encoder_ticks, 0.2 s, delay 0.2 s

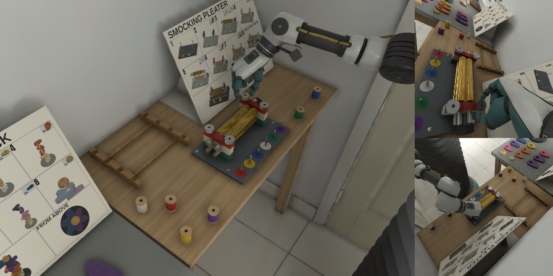R joints 26 39 65 62 -70 -49, 508 -478 96, 0 0 -100, 87 50 0, 18, tips 13 23 124, 18 68 126, 7 45 69, -10 42 62, -22 40 55. Torso joints 408. Base. Camera 536 402 789, 6 -70 -71, -99 -12 3
2338,2491,2790,2754,1256,1488,18,13,23,124,18,68,126,7,45,69,-10,42,62,-22,40,55,408,0,0,2048

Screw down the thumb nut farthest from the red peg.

2339,2491,2788,2753,1256,1488,1,2,36,123,28,56,124,7,45,69,-10,42,62,-21,41,55,408,0,0,2048
